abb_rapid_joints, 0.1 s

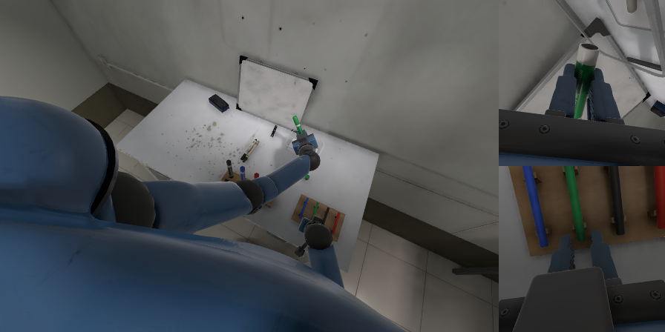R joints -28 -23 115 -14 -71 34, 361 -123 783, 42 -3 -91, -7 -100 0, 24. L joints -28 30 46 -68 -46 114, 724 38 856, 85 29 -43, -48 76 -44, 19. Torso joints 695. Base. Camera 91 26 1603, 45 20 -87, 40 -92 0
T_ROB_R: MoveAbsJ [-27.8,-23.0,115.0,-13.5,-70.8,33.7], vmax, fine, tool0;
T_ROB_R: g_MoveTo 23.8;
T_ROB_L: MoveAbsJ [-28.2,30.4,45.5,-67.9,-45.5,114.1], vmax, fine, tool0;
T_ROB_L: g_MoveTo 18.7;
Set_torso [695.4];
Set_base [0.0,0.0,0.0];

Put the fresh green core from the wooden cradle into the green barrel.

T_ROB_R: MoveAbsJ [-27.6,-22.8,113.8,-13.5,-69.7,33.7], vmax, fine, tool0;
T_ROB_L: g_MoveTo 0.0;
